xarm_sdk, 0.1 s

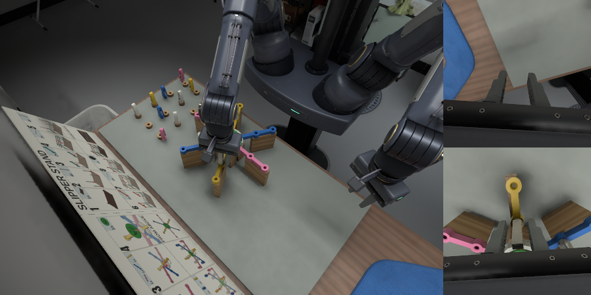R 527 29 139, 0 0 -100, 49 -87 0, 32. L 395 379 209, 0 0 -100, -40 -92 0, 32. Base. Camera 814 332 817, -39 -41 -83, -70 71 -2
right.set_servo_cartesian([527.4, 29.4, 139.1, 179.8, 0.2, 29.0])
right.set_gripper_position(246)
left.set_servo_cartesian([395.1, 379.1, 209.4, 179.9, -0.1, -23.7])
left.set_gripper_position(250)
base.move(0.0, 0.0, 0.0)

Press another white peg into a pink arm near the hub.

right.set_servo_cartesian([528.0, 29.5, 156.6, 179.8, 0.2, 29.1])
left.set_servo_cartesian([395.1, 379.0, 209.2, 179.9, -0.1, -23.7])
